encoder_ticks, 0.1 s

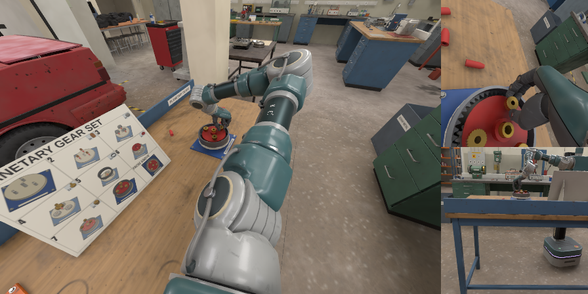R joints 49 113 -74 99 72 -88 131, 187 -668 925, 1 -1 -100, -74 -67 0, 14, tips 7 33 123, 26 61 125, 8 63 125, -10 43 56, -22 41 51. Torso joints 671. Base. Head -78 46. Camera 67 -87 1393, 14 -68 -72, -98 -21 0
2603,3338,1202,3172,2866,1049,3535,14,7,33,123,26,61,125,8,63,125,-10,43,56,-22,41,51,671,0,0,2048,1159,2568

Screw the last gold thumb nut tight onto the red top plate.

2604,3337,1202,3168,2868,1052,3532,0,22,57,114,23,50,121,6,49,119,-10,42,56,-21,42,50,671,0,0,2048,1160,2568
